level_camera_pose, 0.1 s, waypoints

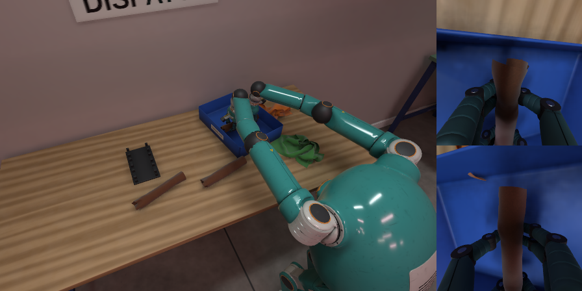R 157 924 1076, -14 97 22, 54 26 -80, 23, tips 0 -19 145, 12 22 147, -12 20 147. L 71 929 1019, -14 97 21, -55 -25 80, 0, tips 0 8 143, 12 -3 145, -12 -5 145. Base. Camera 977, 1 72 69, 100 -1 0
R539731519486597522554526420023t500500500i500500500m500500500 L518732505486597521445475580000t500500500i500500500m500500500 B500500500

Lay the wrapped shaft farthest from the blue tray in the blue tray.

R539734519486596522554527420008t500530484i500473489m500474490 L518735505487597521445475580000t500477486i500521488m500519489 B500499500
